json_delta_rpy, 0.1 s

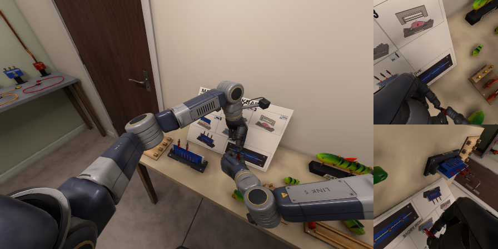R 482 -91 141, 91 -34 -26, 24 91 -34, 0, tips 15 36 124, 16 54 126, 7 45 64, -10 43 57, -22 41 52. L 507 -91 162, -62 -11 -78, -74 41 53, 5, tips 15 -33 125, 16 -61 126, 6 -44 74, -10 -40 66, -22 -39 60. Base. Camera 115 21 613, 71 19 -68, 26 -97 0

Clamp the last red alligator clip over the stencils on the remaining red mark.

{"right": {"grip": 0.01}, "left": {"grip": 0.02, "thumb": {"thumb_x": 0.0, "thumb_y": 2.3, "thumb_z": 0.1}, "index": {"index_x": -0.8, "index_y": -2.2, "index_z": 0.2}}}
